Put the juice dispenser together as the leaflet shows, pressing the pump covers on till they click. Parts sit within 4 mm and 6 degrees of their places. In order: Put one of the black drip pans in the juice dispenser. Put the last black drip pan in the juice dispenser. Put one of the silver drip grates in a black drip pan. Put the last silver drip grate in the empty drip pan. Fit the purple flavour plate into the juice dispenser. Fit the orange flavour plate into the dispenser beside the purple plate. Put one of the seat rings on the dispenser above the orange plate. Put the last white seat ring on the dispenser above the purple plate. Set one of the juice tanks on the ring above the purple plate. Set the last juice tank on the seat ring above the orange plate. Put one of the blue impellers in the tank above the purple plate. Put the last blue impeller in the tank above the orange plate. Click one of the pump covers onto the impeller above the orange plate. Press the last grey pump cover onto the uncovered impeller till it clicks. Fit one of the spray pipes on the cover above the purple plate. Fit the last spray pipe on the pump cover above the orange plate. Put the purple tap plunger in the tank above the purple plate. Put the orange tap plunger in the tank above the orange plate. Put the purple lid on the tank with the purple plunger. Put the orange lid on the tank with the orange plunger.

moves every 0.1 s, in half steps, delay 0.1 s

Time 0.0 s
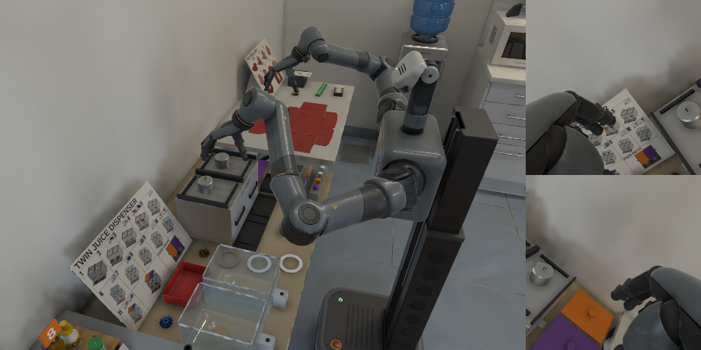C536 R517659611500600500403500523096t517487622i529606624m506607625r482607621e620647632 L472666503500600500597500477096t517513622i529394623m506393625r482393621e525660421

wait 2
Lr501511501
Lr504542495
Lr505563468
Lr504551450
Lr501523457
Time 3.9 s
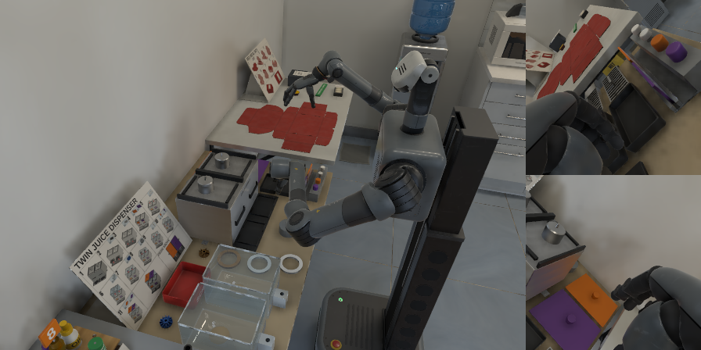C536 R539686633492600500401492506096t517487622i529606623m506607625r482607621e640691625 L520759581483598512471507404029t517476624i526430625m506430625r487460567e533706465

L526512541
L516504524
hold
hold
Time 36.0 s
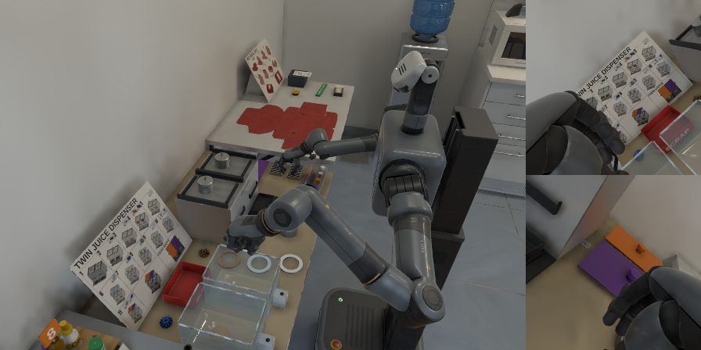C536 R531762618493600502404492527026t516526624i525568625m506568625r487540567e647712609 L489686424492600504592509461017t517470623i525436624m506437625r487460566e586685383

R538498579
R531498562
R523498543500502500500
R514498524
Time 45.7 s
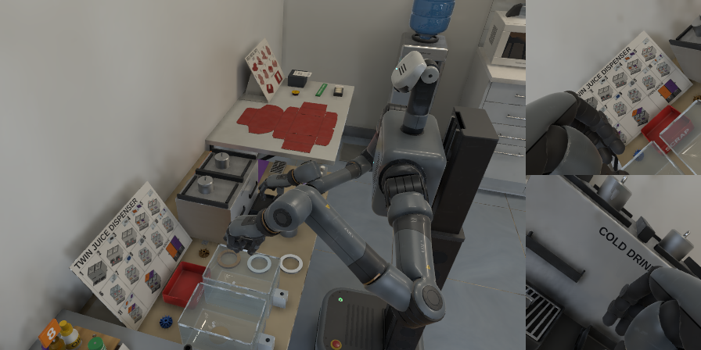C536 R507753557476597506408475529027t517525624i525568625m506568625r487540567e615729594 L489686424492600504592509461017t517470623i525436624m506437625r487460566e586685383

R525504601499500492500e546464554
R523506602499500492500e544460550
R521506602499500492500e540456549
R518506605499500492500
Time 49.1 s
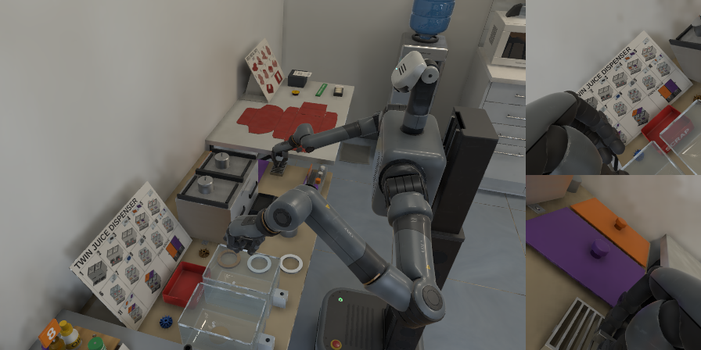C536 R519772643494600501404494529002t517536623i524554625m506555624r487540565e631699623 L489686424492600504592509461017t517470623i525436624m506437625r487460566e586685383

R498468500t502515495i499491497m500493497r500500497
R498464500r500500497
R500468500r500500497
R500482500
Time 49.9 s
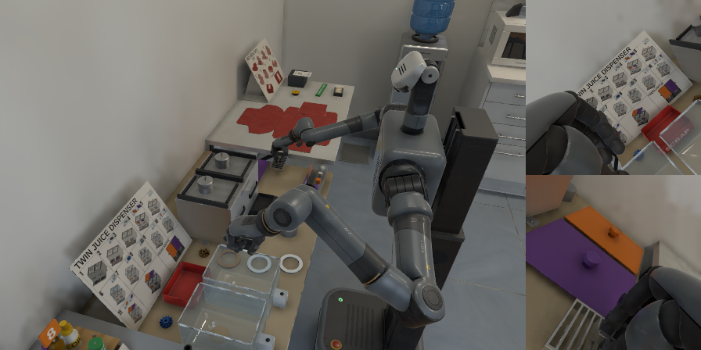C536 R519764643494600501404494529001t517536623i524553625m506554624r487541558e632695625 L489686424492600504592509461017t517470623i525436624m506437625r487460566e586685383

R500480458503500508500
R500474433502500512500
R498470415502500514500i499491496r500501499
R496474404502500514500
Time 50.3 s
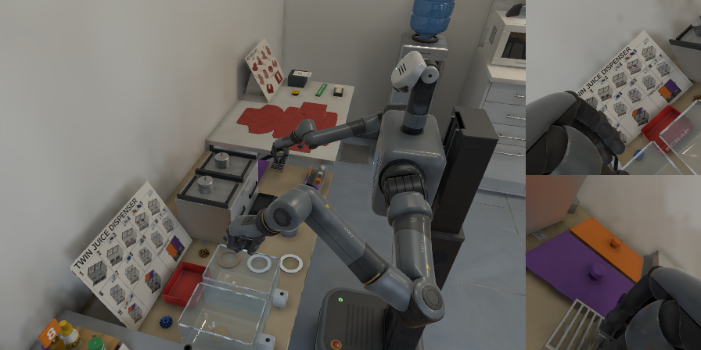C536 R519760632488599503405487528001t517536623i524553625m506554624r487542557e637701621 L489686424492600504592509461017t517470623i525436624m506437625r487460566e586685383

R493480398502500512500
R490488392501498510500e504548461
R488492393501498510500e494548460
R486494391501500508500e487552455
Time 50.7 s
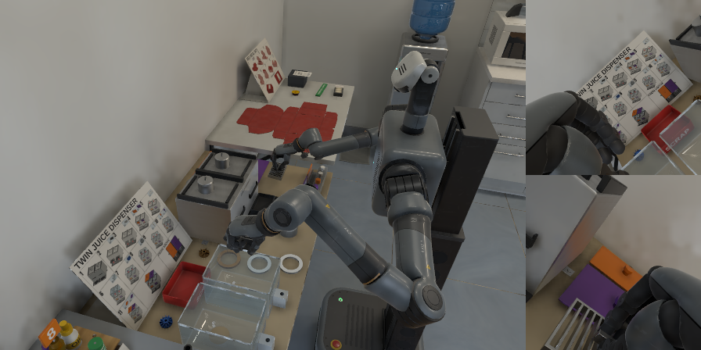C536 R517756613480598504406480528001t517536623i524553625m506554624r486543556e639709614 L489686424492600504592509461017t517470623i525436624m506437625r487460566e586685383

R484498393501500508500e480552450
R480500394501500510500e476550447
R475502397501500510500
R466506408502498512500
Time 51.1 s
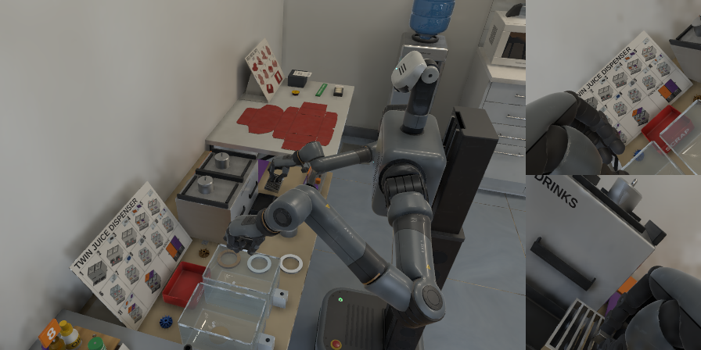C536 R512755586472596506408472528001t517536623i524553625m506554624r486543556e633723600 L489686424492600504592509461017t517470623i525436624m506437625r487460566e586685383

R460510423502498516500
R464514447502498514500
R471516470501500510500
R484512486499500506500
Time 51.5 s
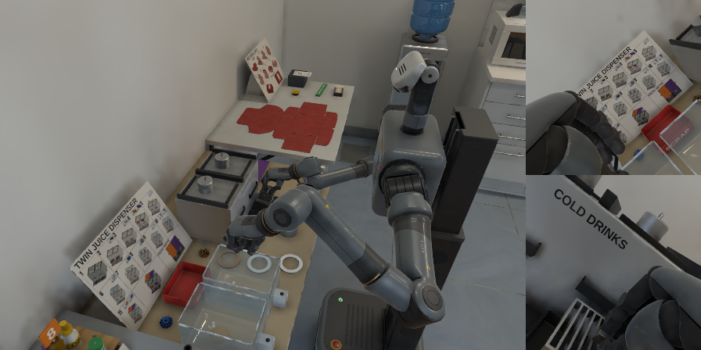C536 R504758571463593508411462526001t517536623i524553625m506554624r486543556e628730590 L489686424492600504592509461017t517470623i525436624m506437625r487460566e586685383

hold
hold
hold
hold
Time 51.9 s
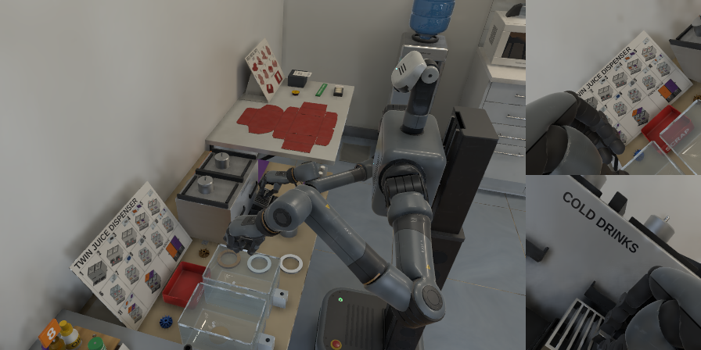C536 R503759570461592507412461527001t517536623i524553625m506554624r486543556e628730590 L489686424492600504592509461017t517470623i525436624m506437625r487460566e586685383

hold
hold
R500498502
hold
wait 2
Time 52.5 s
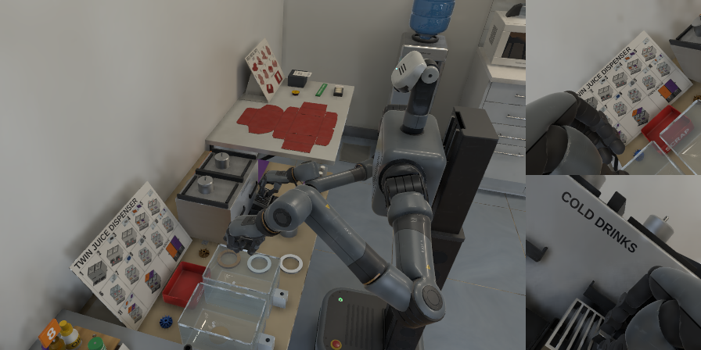C536 R503758570461592507412461527001t517536623i524553625m506554624r486543556e628730590 L489686424492600504592509461017t517470623i525436624m506437625r487460566e586685383

R502510498501500496500
R502518498501502494500
R500518498501502496500
R500516498
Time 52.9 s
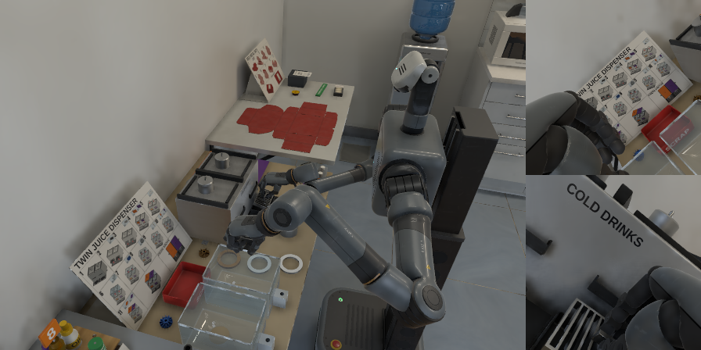C536 R503761570464593508411463527001t517536623i524553625m506554624r486543556e627730589 L489686424492600504592509461017t517470623i525436624m506437625r487460566e586685383

R500520498
R500522500e500500502
R498520500
R496518503
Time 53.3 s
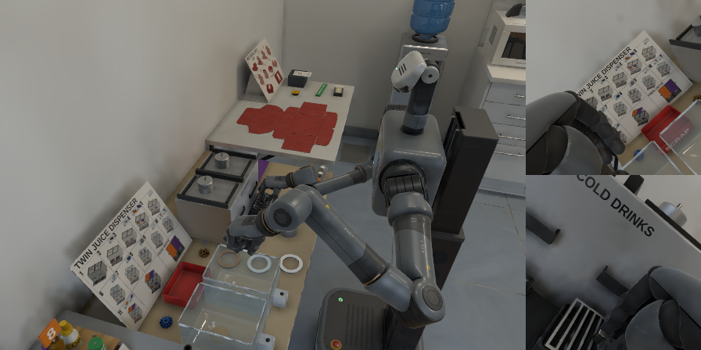C536 R503766570464593508411463527001t517536623i524553625m506554624r486543556e626731589 L489686424492600504592509461017t517470623i525436624m506437625r487460566e586685383

R494516503
R494516503
hold
R496510503t503512496i499488496m500492496
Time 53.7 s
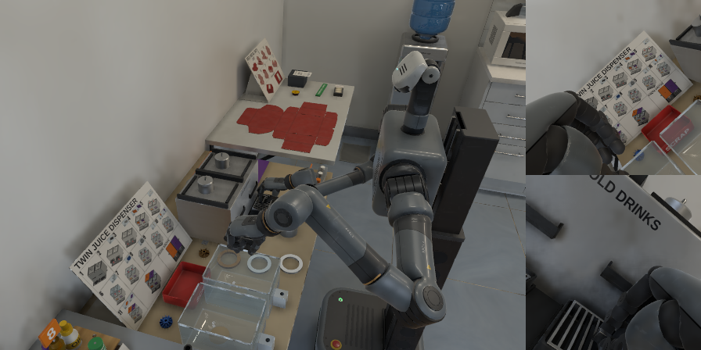C536 R502767570464593508411463527001t517538623i524555625m506556625r486543556e626731588 L489686424492600504592509461017t517470623i525436624m506437625r487460566e586685383

hold
R498510502
R500508502
R500496502
R498482502
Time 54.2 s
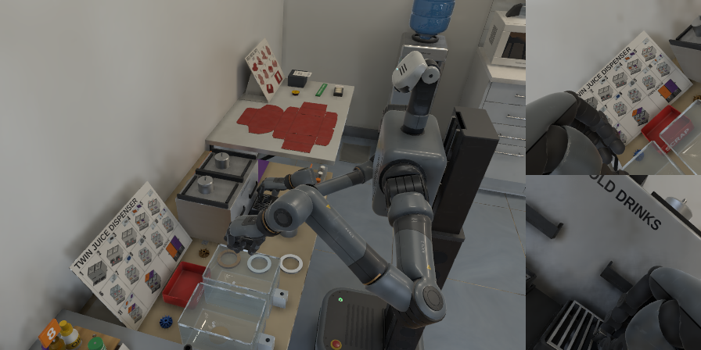C536 R501767570464593508411464527001t517538623i524555626m506555625r486543556e625731589 L489686424492600504592509461017t517470623i525436624m506437625r487460566e586685383

R498470500500500500500
R500468500
R500480500
hold
